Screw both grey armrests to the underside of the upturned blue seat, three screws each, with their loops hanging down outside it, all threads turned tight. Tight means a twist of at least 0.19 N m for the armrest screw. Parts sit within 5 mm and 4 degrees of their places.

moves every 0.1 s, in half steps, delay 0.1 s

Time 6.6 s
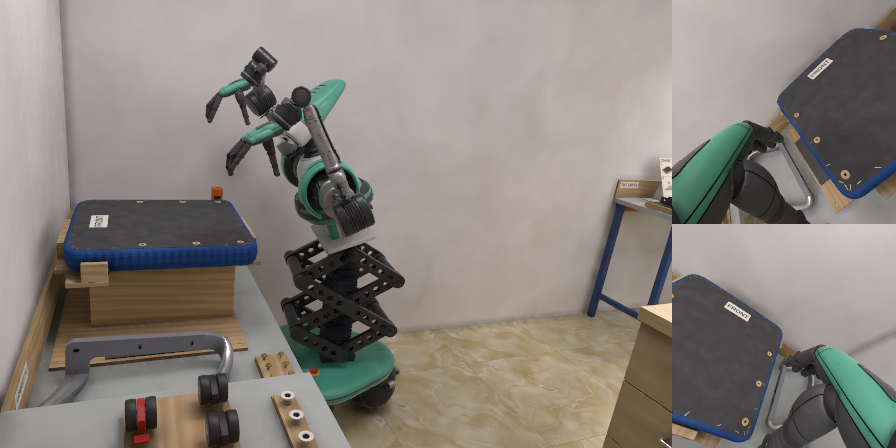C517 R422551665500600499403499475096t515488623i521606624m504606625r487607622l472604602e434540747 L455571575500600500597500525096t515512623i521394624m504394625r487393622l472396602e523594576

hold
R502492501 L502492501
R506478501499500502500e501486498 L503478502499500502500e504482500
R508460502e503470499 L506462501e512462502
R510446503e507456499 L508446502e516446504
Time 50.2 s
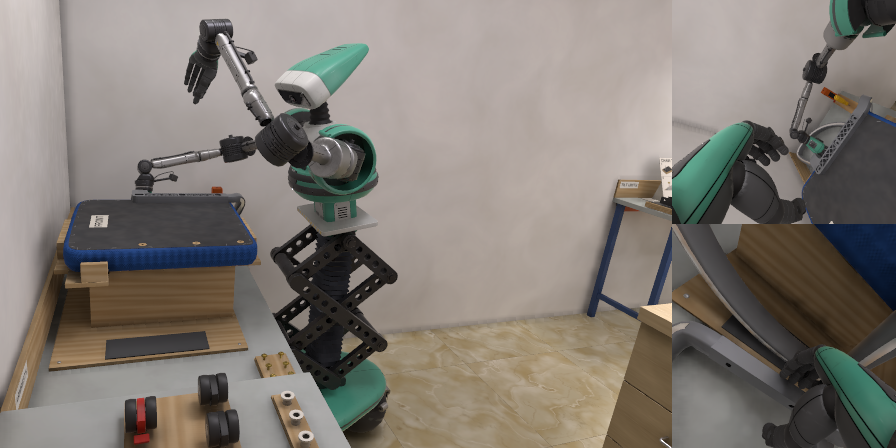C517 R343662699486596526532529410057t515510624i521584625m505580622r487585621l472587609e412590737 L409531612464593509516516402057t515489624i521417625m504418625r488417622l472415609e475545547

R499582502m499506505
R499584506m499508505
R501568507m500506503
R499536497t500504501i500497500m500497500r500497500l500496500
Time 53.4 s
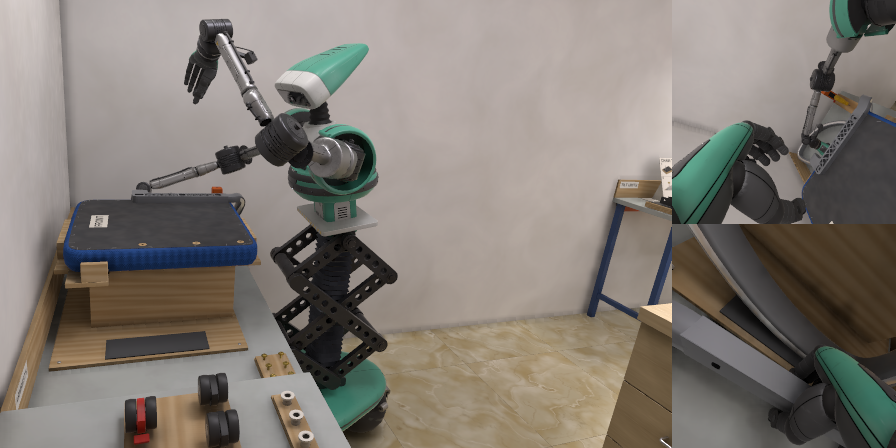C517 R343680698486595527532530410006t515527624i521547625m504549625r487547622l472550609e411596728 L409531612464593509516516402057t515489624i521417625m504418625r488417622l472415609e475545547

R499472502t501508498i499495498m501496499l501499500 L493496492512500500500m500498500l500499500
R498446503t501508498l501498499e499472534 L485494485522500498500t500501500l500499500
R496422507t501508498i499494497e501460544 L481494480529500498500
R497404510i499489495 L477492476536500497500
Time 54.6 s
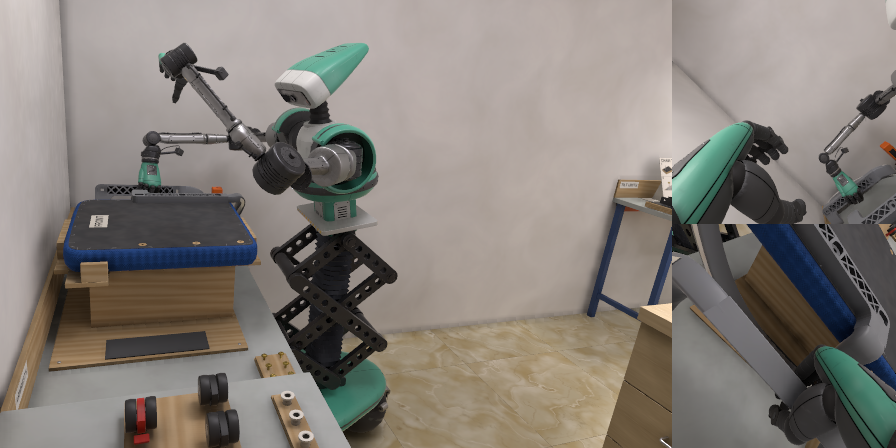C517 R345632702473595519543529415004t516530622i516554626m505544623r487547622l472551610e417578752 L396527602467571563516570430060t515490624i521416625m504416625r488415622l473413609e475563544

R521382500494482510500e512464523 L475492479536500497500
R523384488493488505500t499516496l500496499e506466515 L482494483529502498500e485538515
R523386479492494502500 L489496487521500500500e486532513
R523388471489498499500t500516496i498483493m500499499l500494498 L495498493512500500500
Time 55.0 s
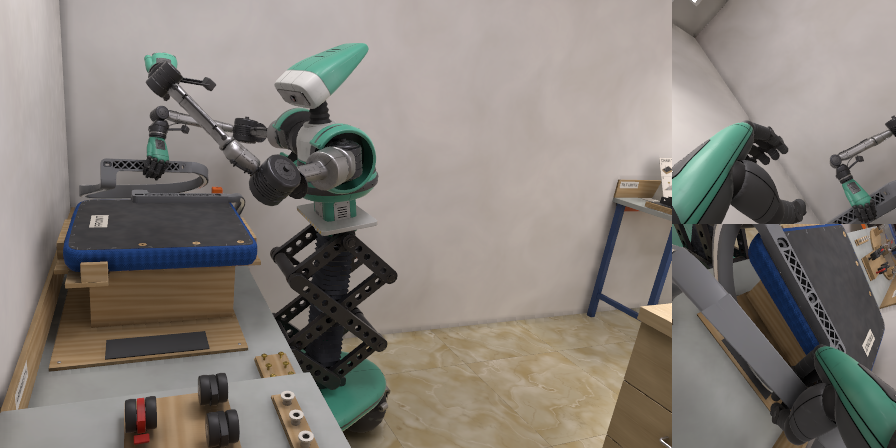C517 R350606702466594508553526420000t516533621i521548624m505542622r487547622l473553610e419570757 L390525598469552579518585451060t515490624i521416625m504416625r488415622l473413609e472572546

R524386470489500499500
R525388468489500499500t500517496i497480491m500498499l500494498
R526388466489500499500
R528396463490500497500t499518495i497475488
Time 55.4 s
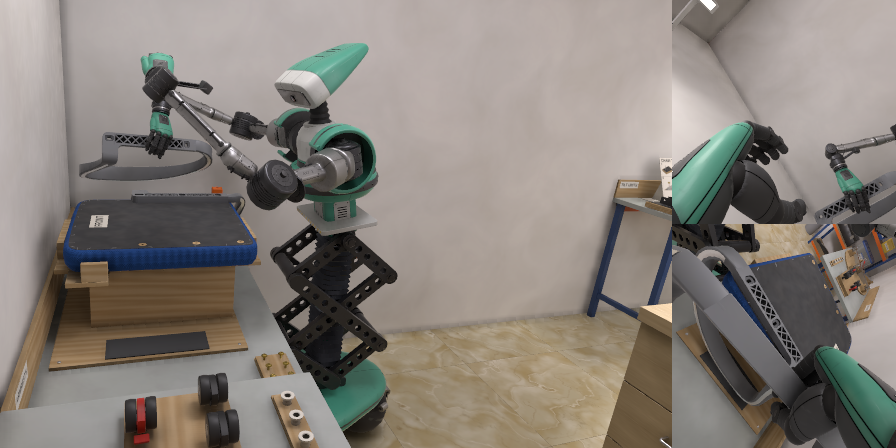C517 R355584695468595499554517418000t516533621i522554627m505541622r487547622l472552610e417566754 L390525597469550581518587454060t515490624i521416625m504416625r488415622l473413609e471572547

R531404453490500497500
R537416438490500497500e485474478
R541428427491500500500e482476474
R546436418491500500500e483484472
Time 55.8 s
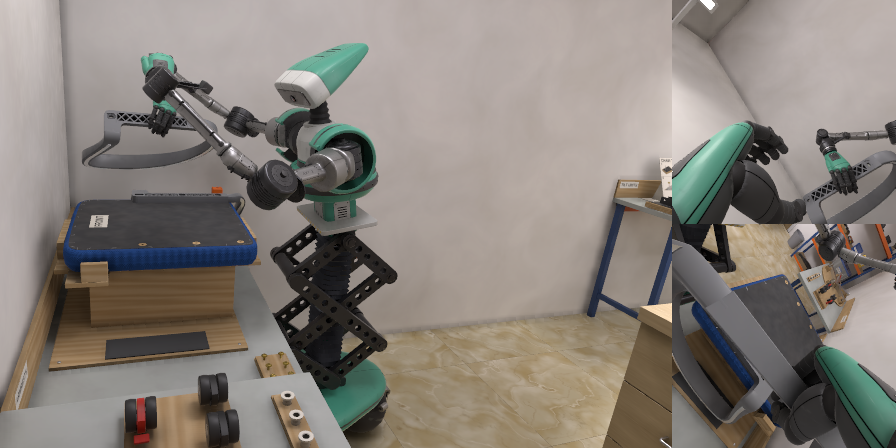C517 R361568686472596492555508417000t516534620i521549625m504541622r487547622l472552610e414562750 L390525597469550581518587453060t515490624i521416625m504416625r488415622l473413609e471572547

R547440412489500499500i497480490l501494498e480486466
R550442411489500499500e481484464
R549444413489500499500e480482461
R550450411491500500500e480482457
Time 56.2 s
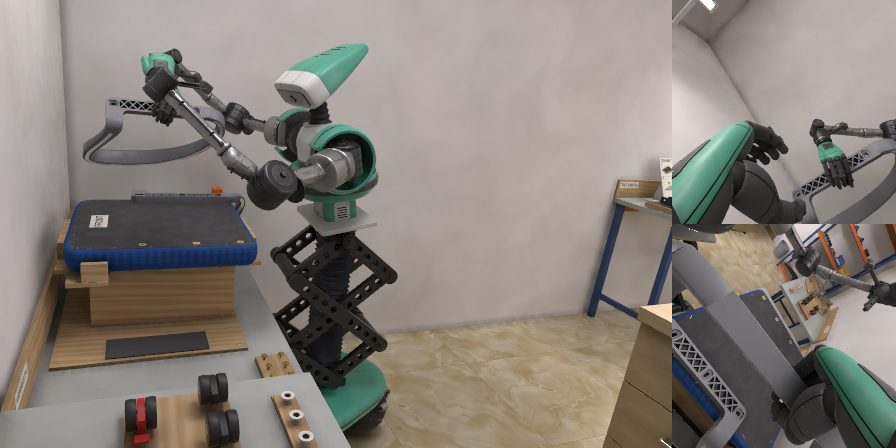C517 R372555666475595483555499416000t516534620i521549625m504541622r487547622l472552610e409558742 L390525597469550581518587453060t515490624i521416625m504416625r488415622l473413609e471572547

R551460409492500498500t499516497i497479490l501494497e482486458
R551470405491500500500e483488456
R554486404493502501500e486494460
R555490402493500501500e486494455 L502498501
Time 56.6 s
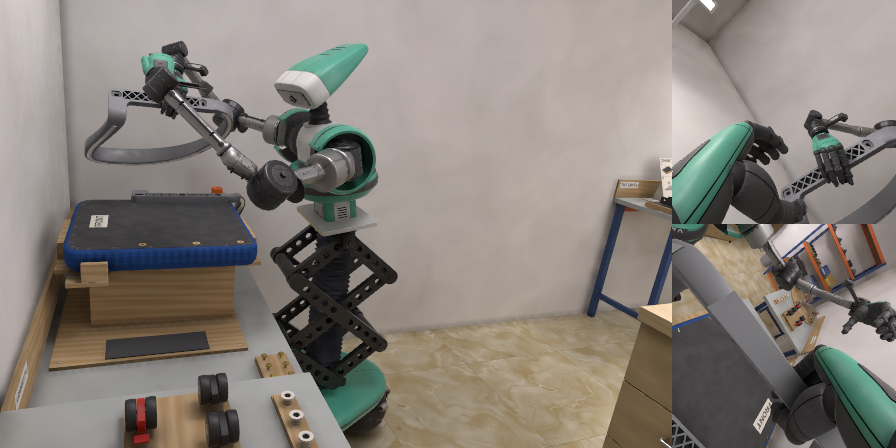C517 R382548647478595476554491417000t516533621i522553626m504540622r487547622l472551610e405556733 L390525597469550581518587453060t515490624i521416625m504416625r488415622l473413609e471572547

R556494403493500501500e486494451
R551496409493500501500e488494452
R545496420495500502500t500519495i496474487e490494456
R531496444496500503500e493494467
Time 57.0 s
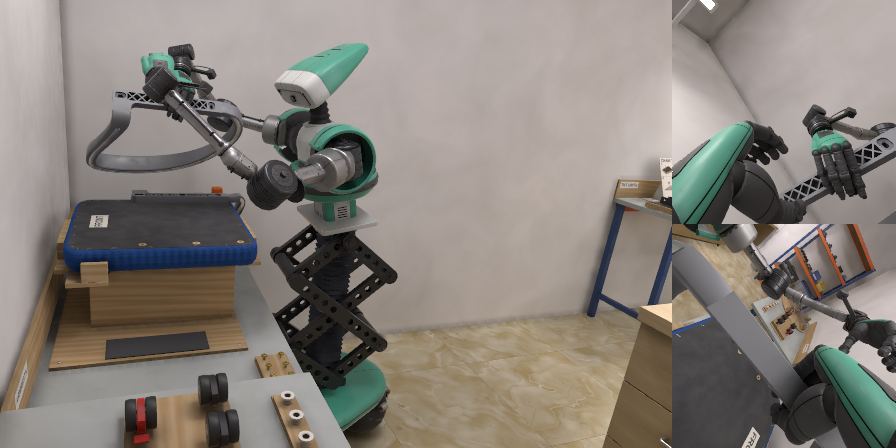C517 R393547628480594471554485417000t516532622i522553626m505540621r487547622l472551610e403555723 L390525597469550581518587453060t515490624i521416625m504416625r488415622l473413609e471572547

R521496466e497494480
R510496487499500502500e499496493
Rt499517496l502494498e501496498
R501496503503500504500
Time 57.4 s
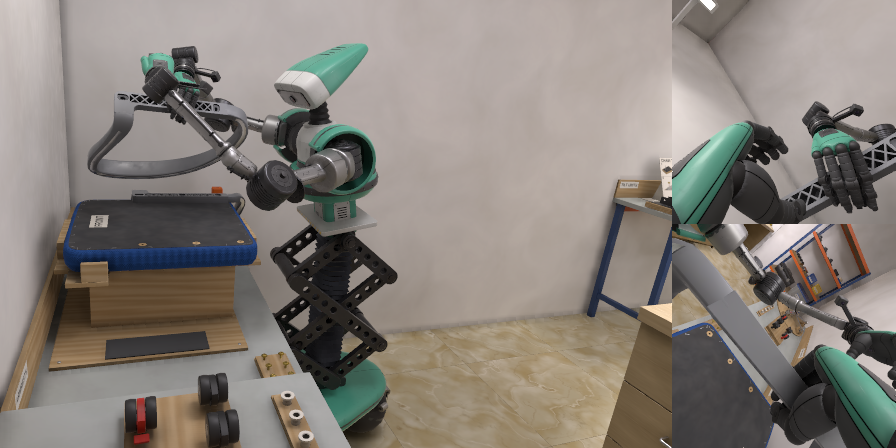C517 R397547621481593469554484417000t516533621i522549625m505540622r487547622l472551610e403555720 L390525597469550581518587454060t515490624i521416625m504416625r488415622l473413609e471572547

hold
hold
L500504509496498500500t500497500i500503500m500503500r500503500l500503500
R502496501503500504500 L495510522489496499500t500495500i500502500m500501500
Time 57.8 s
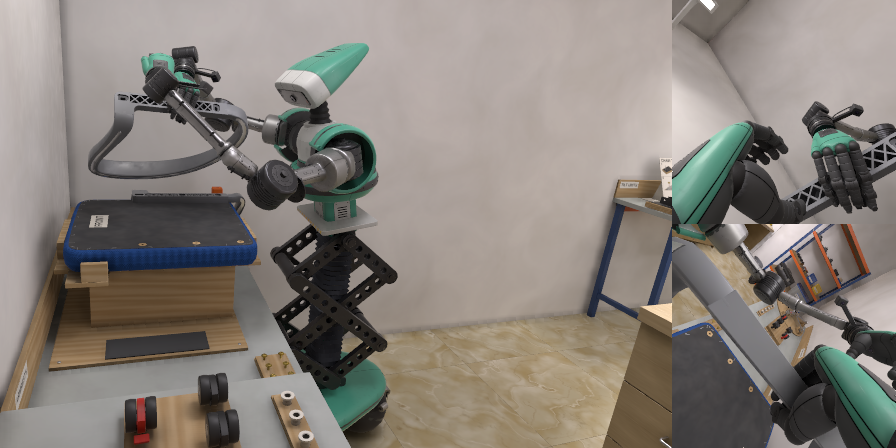C517 R396547621481593469554484417000t516533621i522549625m505540622r487547622l473552610e403555720 L390525597468550581518587453060t515490624i521416625m504416625r488415622l473413609e471572547

L489520544484494496500t500487499i500506500m500503500
L484526557478492495500t500498500i500501500m500501500
L482532561480492495500t500503500
L482534556484494496500
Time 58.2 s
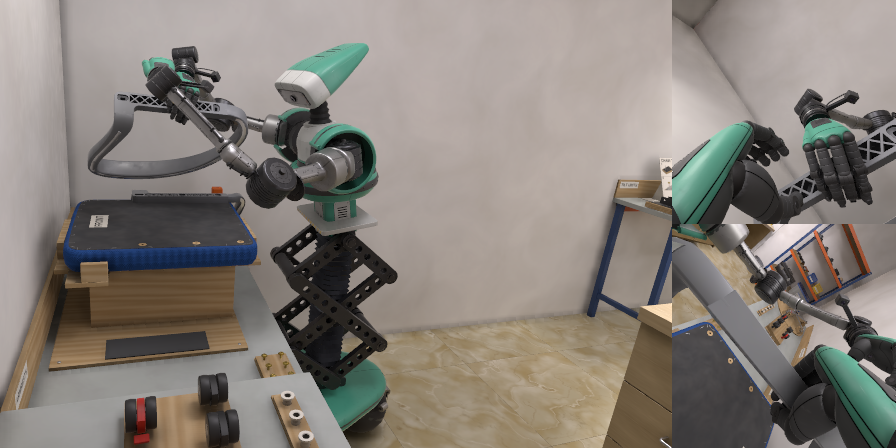C517 R396548621480593469554484417000t516533621i522549625m505540622r487547622l473552610e403555720 L387529604467559574522581445048t515482624i521420625m504418625r488418622l473416609e470571547

L483534548492496498500e493500505
L486530538496498500500
L489524528
L494516519
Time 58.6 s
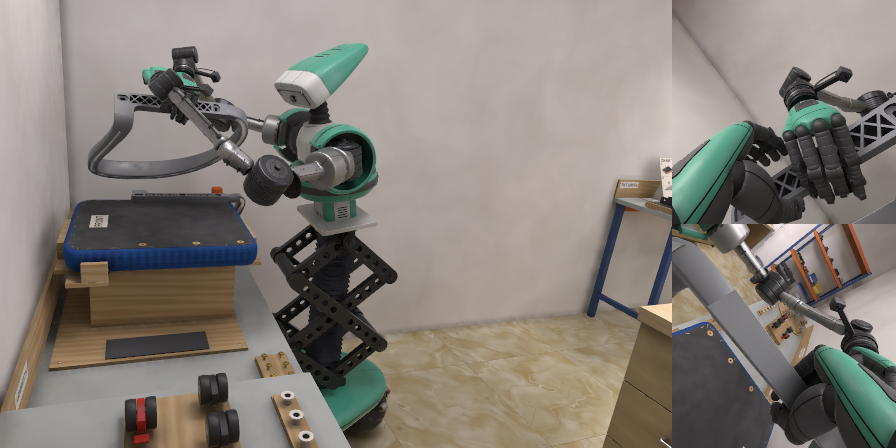C517 R396548621480593469554484417000t516533621i522549625m505540622r487547622l473552610e403555720 L383537615467565568526576440054t515488624i521419625m504418625r488418622l473416609e468571549

L497508510
Rt499516496i496477488
hold
R502494501503500504500 Lt500497500i500503500m500502500r500503500l499504500
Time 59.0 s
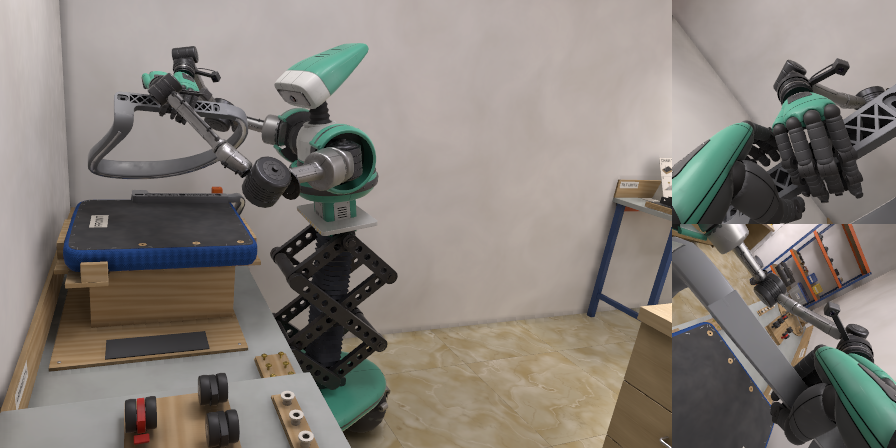C517 R396548621480593469554484417000t516533621i522549625m505540622r487547622l473551610e403555720 L382539617466565568525576440054t515488624i521419625m504418625r488418622l473416609e468572549

L502498501t500495500i500505500m500505500r500505500l499506500
Lt500495500i500505500r500505500l500506500
Lt500496500i500505500m500505500r500505500l500507500
Lt500496500i500505500m500505500r500505500l500507500
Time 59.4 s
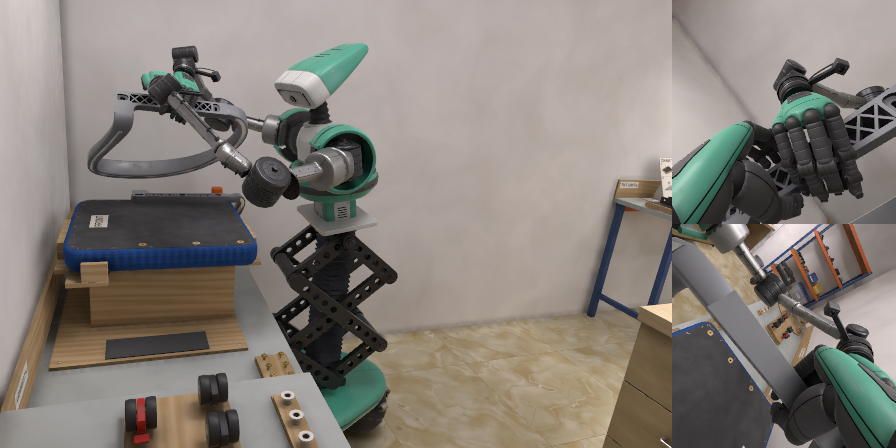C517 R396547621480593470554485417000t516533621i522549625m505540622r487547622l473551610e403554720 L382539617466565568525576440044t515483624i521424625m504423625r488424622l473423609e468572549

Li500505500m500505500r500505500l500506500
Lt500496500i500505500m500505500r500506500l500506500
Lt500501500i500505500m500504500r500506500l500505500
L502500501i500499500m500505500r500501500l500505500
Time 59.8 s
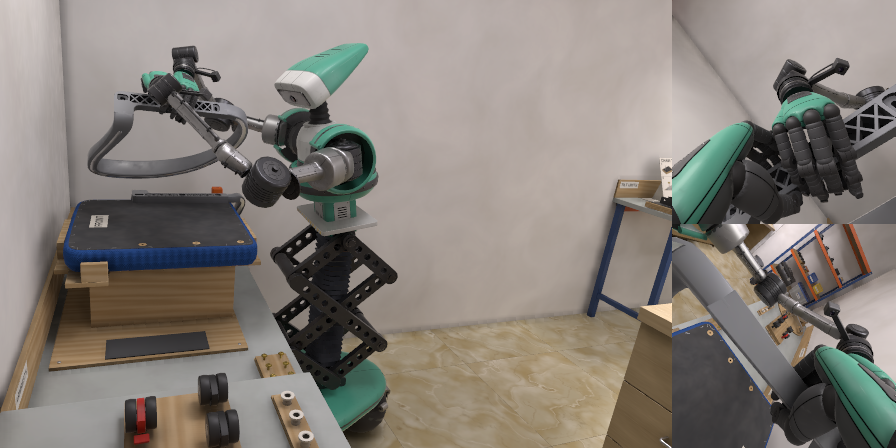C517 R396547621480593470554485417000t516533621i522549625m505540622r487547622l473551610e403554720 L382539617466565568525576440038t515482624i521429626m504429625r487429622l472431609e468571549

Lt500488498i500505499m500502499r500502499l500500501
Lt502474494i500511497m500503498r500503499l500499500
Rt500517497i496476487l502493497 Lt503466489i499517495m500506497r500505499
Lt503468490m500508497
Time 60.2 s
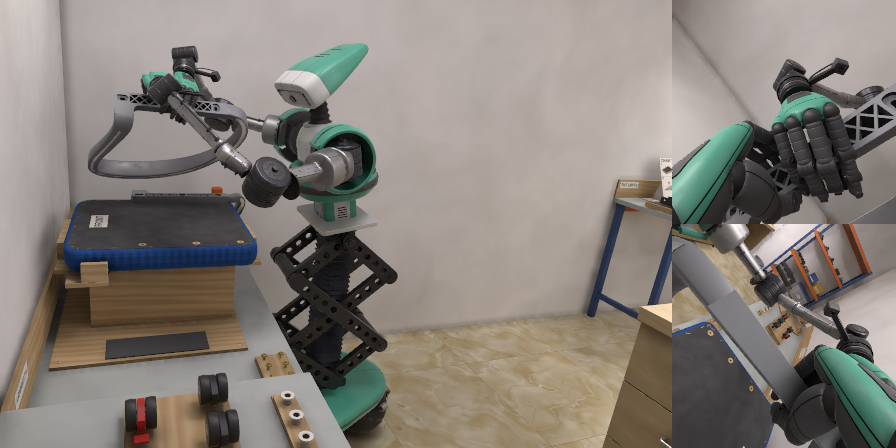C517 R396547621480593470554485417000t516533621i522549625m505540622r487547622l473551610e403554720 L382539617466565568525576440035t515479624i521430625m504429625r487429622l473432609e468572549

Lt503468490i499518495m500509498l500501500
Rt500519495
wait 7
R502500501499500502500t500509499i498488495l501497499
Rt499500500i500499500l500500501
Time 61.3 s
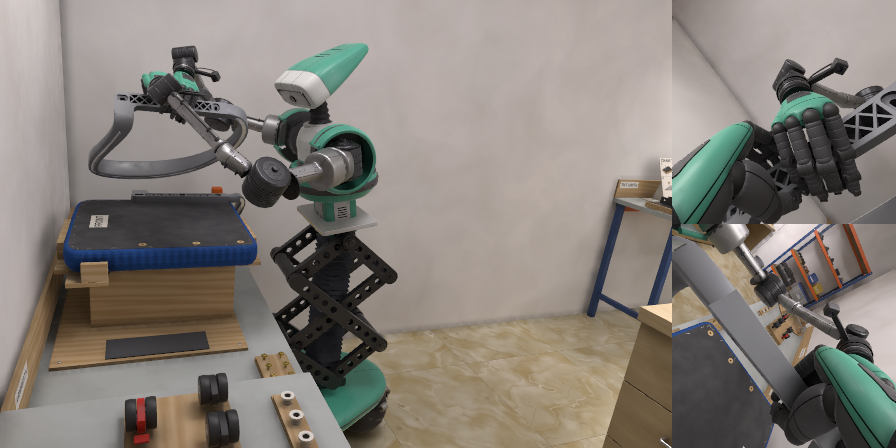C517 R396547621480593470554485417000t516533621i521548624m505540621r487547622l473551610e403555720 L382539617466565568525576440034t515479624i521430625m504429625r487429622l473433609e468572549

Rt500499500i499500500m500501500r500501500l500501500
Rt500500499i499500499m500502500r500502500l500501500
Rt500501499i500502500m500503500r500503500l500501500
Rt499500500i500503500m499504501r500504500l500502499
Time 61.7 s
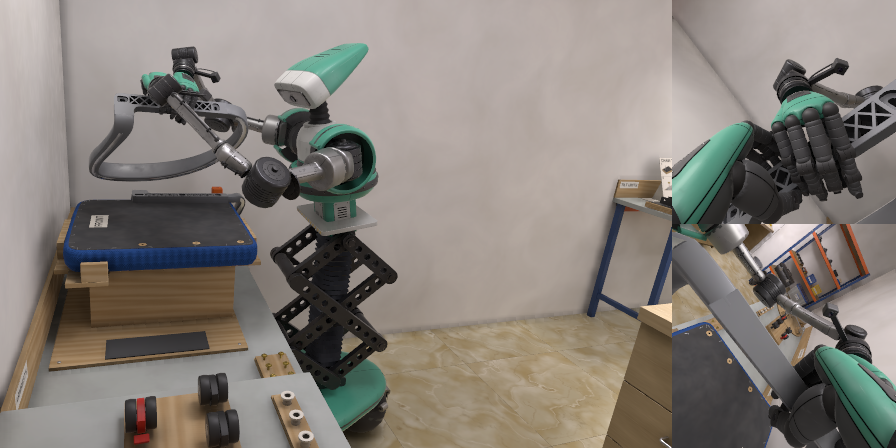C517 R396547621480593469554484418002t517529621i522551625m505541621r487548622l473554611e403555720 L381539617467566568526575439034t516479624i521430625m504430625r487430622l473433609e468572549

Rt499491502i500513499m499511501r500512500l500510498 Lt502468490r501506498
R503498499t498483503i499518500m499526503r500522500l499525498
Rt498476502i500521500m499530504r500525500l498524499
Rt499474500i499520501m500528503r500522500l500519500
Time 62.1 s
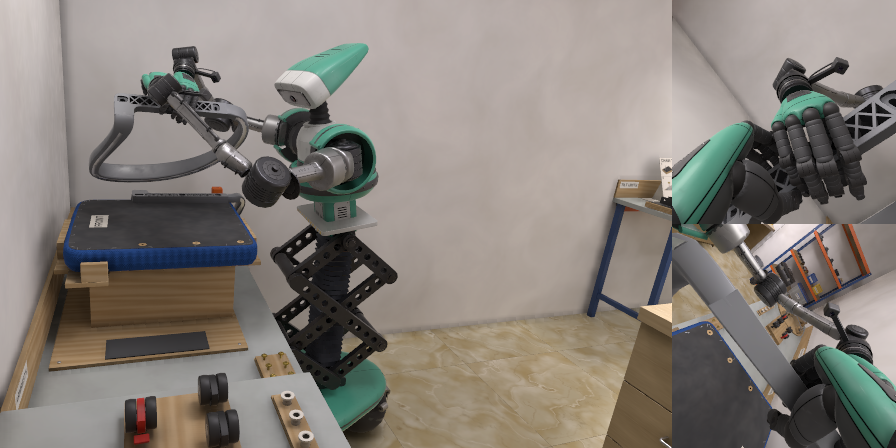C517 R396547621480593469554484418022t516521623i522562625m503553623r487560622l473565610e403555720 L382539617467566568526575439034t515479624i521430625m504430625r487430622l473433609e467571549

Rt499478498m501517501l500510500
Rt500487498
Rt498495499
Rt501506502
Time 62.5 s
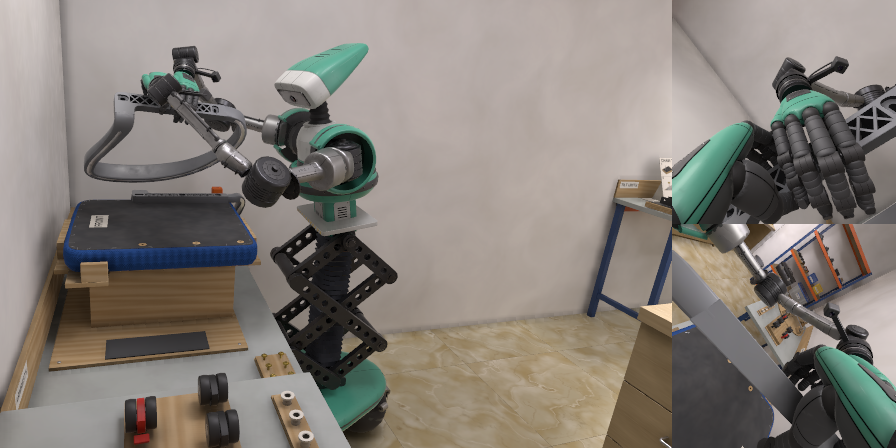C517 R396547621480593469554485417074t515493622i521582626m504582626r487582622l472585610e403555720 L382539617467566567526575439034t515479624i521430625m504430625r488430622l473433609e467571549

Rt501510502
hold
Rt500507501
hold
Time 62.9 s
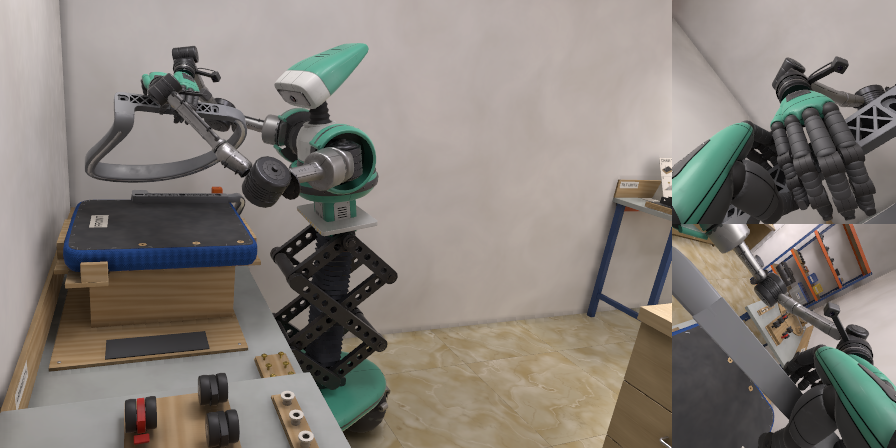C517 R396547621480593469554485417065t515502624i521582626m504582626r487582622l472585610e403555720 L382539617467566567526575439034t515479624i521430625m504430625r488430622l473433609e468571549

Rt500503500 Lt501467490r500504499
hold
hold
Rt500499500
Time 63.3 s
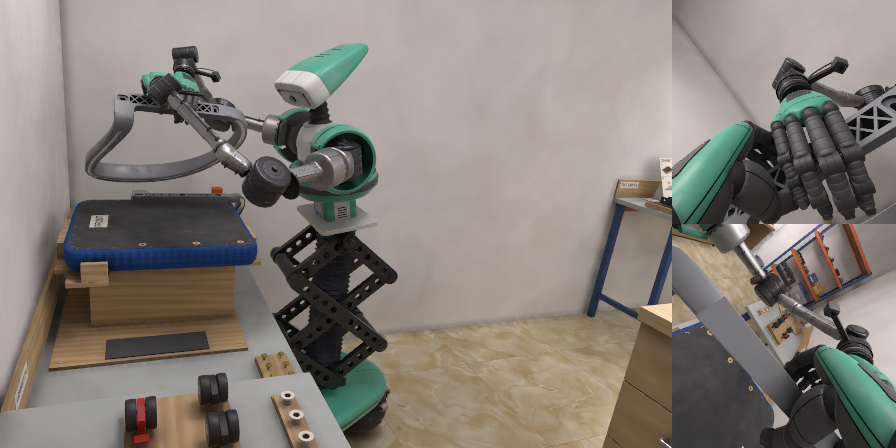C517 R396547621480593469554485417062t515505624i521582626m504582626r487582622l472585610e403555720 L382539617467566567526575439034t515479624i521430625m504430625r487430622l473433609e468571549

R503492504
R505478507t500498500
R510456515t500499500
R518430521t500501500
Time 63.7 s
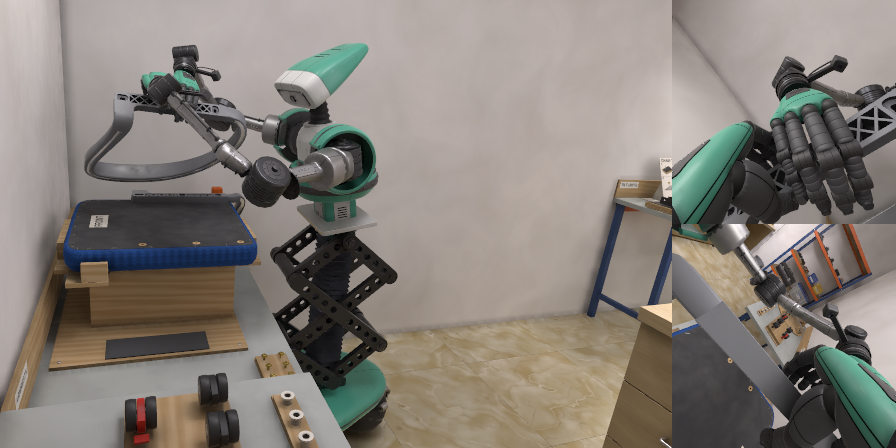C517 R397545622480593469554485417063t515504624i521582626m504582626r487582622l472585610e403553719 L381539617467566567526575439034t514479624i521430625m504430625r487430622l473433609e468571549

R519418531500502500500t500503500 L505494496
R516422541501502498500t500504500e511454509 L508494490500500500500
R502450554504504497500t500504500e511470525 L516496475497502498500
R488488567506508494500t500504500 L530496455493502496500
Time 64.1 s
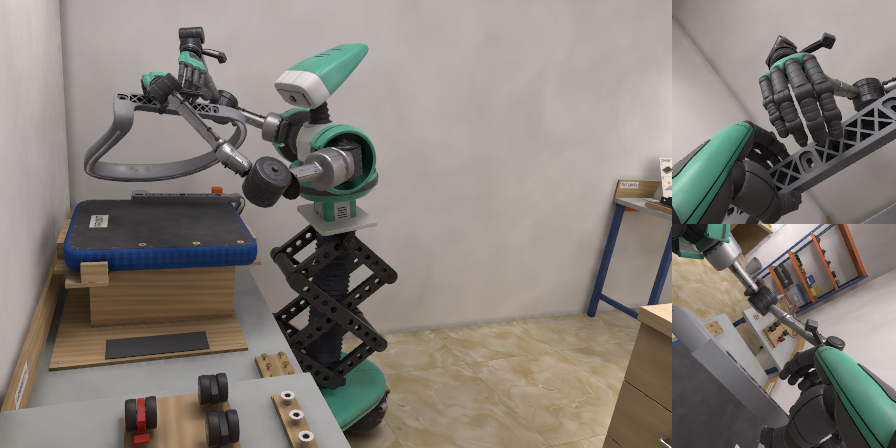C517 R400531627480593470554485417061t515506624i521582626m504582626r487582622l472585610e404547720 L382539616467566567526575439034t514479624i521430625m504430625r487430622l473433609e468571549

R475524578507510492500t500504500 L540494433488504493500
R465546583509510491500 L550492415484504491500
R463556587509510491500 L556494408483506490500e542472471
R462560589509510491500 L558496404483506490500
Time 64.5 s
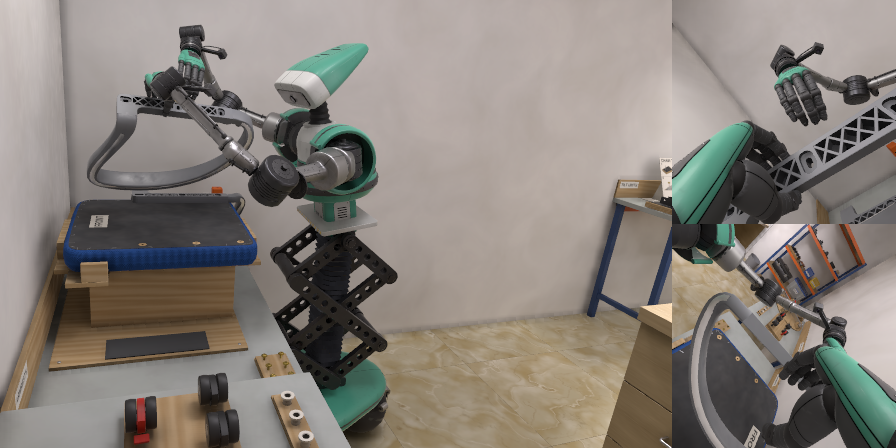C517 R394536645483596476547487413057t515511624i521582626m504582626r487582622l472585610e407552734 L391539601472574561528567431034t514479624i521431625m504430625r487430622l473433609e476568543

R462560589509512491500 L558496404480504491500
R462560589509512491500e528530564 L556500403478502490500
R460560588509512491500e534522562 L555502402476502489500
R460560588509510491500 L555504402475502488500
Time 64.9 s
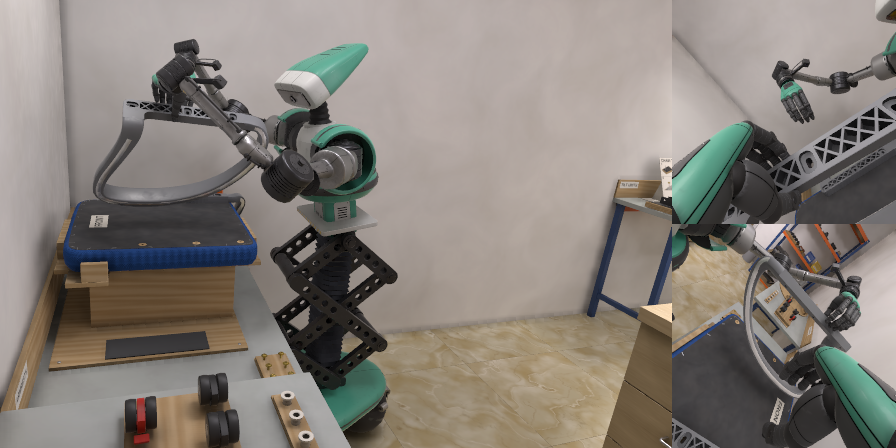C517 R386548663487598483539489408056t515511624i521582626m504582626r487582622l472585610e412558747 L403540581479584550530554422034t514479624i521431625m504430625r487430622l473433609e483563539

R460560588509510491500 L554504404474500490500t503467489i500517495m501509496
R462562589509510491500 L552510407472500489500
R462560589509512491500 L544522426472500489500
R459560589509512491500 L533540454470500488500
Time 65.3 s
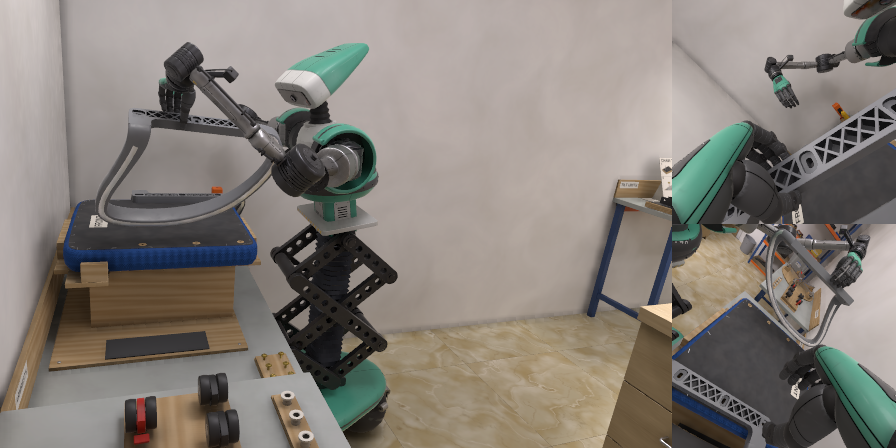C517 R378560679491599489532492406056t515511624i521582626m504582626r487582622l472585610e417562755 L413542564485592536533539414034t515480624i521431625m504430625r487430622l473433609e487559538

R459560589511512492500 L516562488470500488500e521504491
R460560588511510492500e521506523 L502582522470500488500e520514493
R466552577508510493500 L494590540470500488500e515520494
R472540562506508494500 L491588545472500489500e508520498
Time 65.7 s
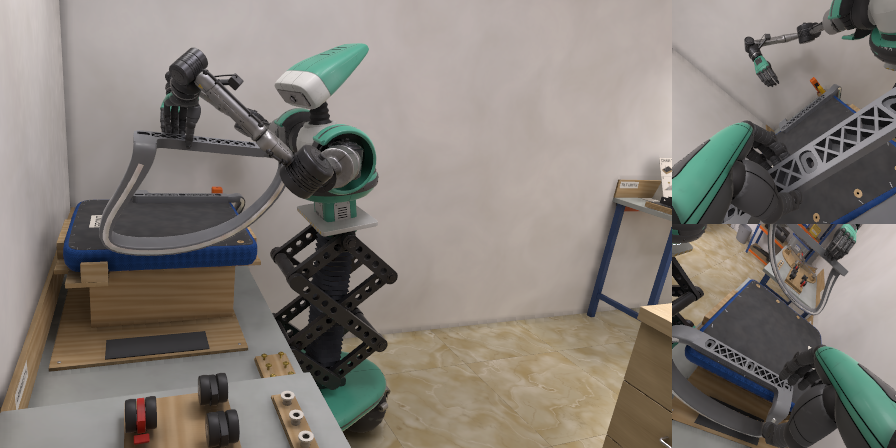C517 R369574699498600497523498403056t515511624i521582626m504582626r487582622l472585610e424564762 L417558560494599514536515408034t515480624i521431625m504430625r487430621l473433609e492562536

R483528543505506496500 L492574539477500492500
R490514522 L494550527482500495500
L498526515490500497500
R502500501 Lm500508498
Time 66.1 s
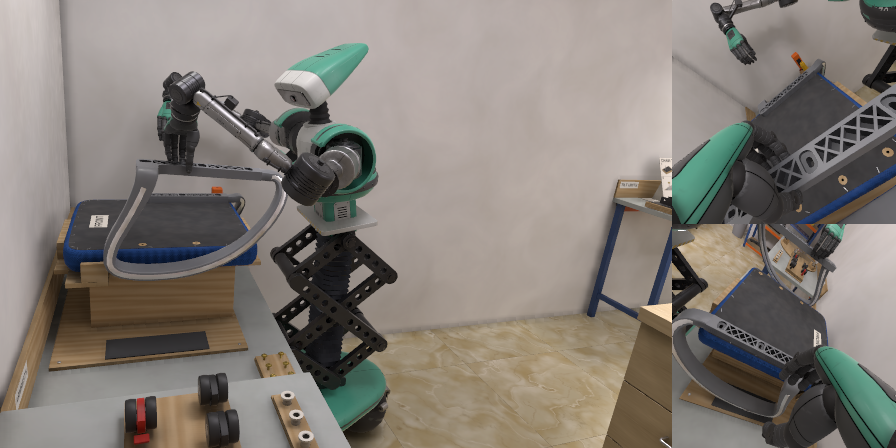C517 R365579707500600500519499402056t515511624i521582626m504582626r487582622l472585610e425565763 L415572566499600500536500407034t516480624i521431625m504431624r487431621l473433609e492565536

L502496501498500499500
L502494501
hold
hold
